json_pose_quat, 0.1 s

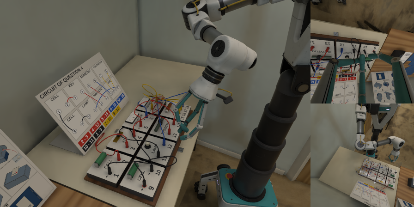R 423 230 206, 38 19 -90, 48 80 37, 22, tips 0 -4 197, 23 14 200, 18 -10 179. Base. Camera 444 753 711, 9 -79 -60, -99 -12 0
{"arm": {"position": [0.423, 0.230, 0.206], "rotation": [0.160, 0.283, 0.934, 0.148], "gripper": 0.022, "thumb": [0.000, -0.004, 0.197], "index": [0.023, 0.014, 0.200], "middle": [0.018, -0.010, 0.179]}, "base": [0.000, 0.000, 0.000]}

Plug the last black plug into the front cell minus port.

{"arm": {"position": [0.399, 0.220, 0.244], "rotation": [0.115, 0.286, 0.946, 0.103], "index": [0.023, 0.014, 0.199], "middle": [0.018, -0.011, 0.178]}}
